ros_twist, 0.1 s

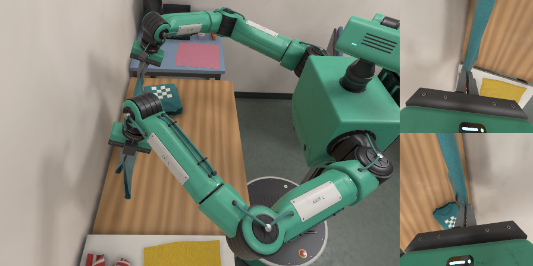R 751 -194 354, 35 0 -94, 94 0 35, 3. L 747 196 353, 35 1 -94, -94 1 -35, 4. Base. Camera 570 647 999, -5 -65 -76, -100 2 5

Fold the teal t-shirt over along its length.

right_twist: {linear: {x: -0.109, y: -0.001, z: -0.095}, angular: {x: 0.00, y: 0.00, z: 0.00}}
right_gripper: {position: 0.000}
left_twist: {linear: {x: -0.111, y: 0.000, z: -0.084}, angular: {x: 0.00, y: 0.00, z: 0.00}}
left_gripper: {position: 0.000}
cmd_vel: {linear: {x: 0.000, y: 0.000}, angular: {z: 0.00}}
